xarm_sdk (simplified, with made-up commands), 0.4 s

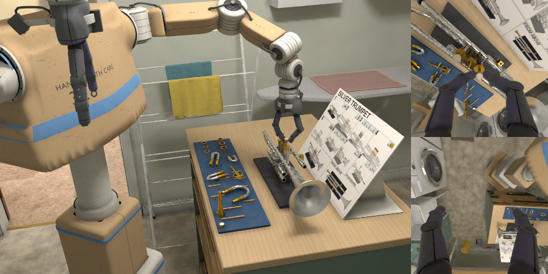R 297 -258 569, 0 0 -100, -57 82 0, 126, tips 0 -74 146, 0 74 147. L 447 452 183, 0 0 -100, 97 -22 0, 11, tips 0 14 145, 0 -13 146. Base. Camera 728 -716 784, -40 80 -44, 91 42 -6
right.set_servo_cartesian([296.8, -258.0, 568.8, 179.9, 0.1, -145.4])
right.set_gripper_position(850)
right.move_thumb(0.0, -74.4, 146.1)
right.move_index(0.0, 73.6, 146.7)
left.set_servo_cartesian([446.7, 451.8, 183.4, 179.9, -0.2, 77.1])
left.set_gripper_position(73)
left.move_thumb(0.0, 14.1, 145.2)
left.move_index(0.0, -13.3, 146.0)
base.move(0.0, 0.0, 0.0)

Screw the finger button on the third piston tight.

right.set_servo_cartesian([296.9, -258.6, 568.6, 179.9, 0.1, -145.4])
left.set_servo_cartesian([446.5, 449.9, 183.5, 179.9, -0.1, 75.6])
left.set_gripper_position(108)
left.move_thumb(0.0, 17.6, 145.5)
left.move_index(0.0, -16.6, 146.2)
base.move(-0.1, 0.1, 0.0)
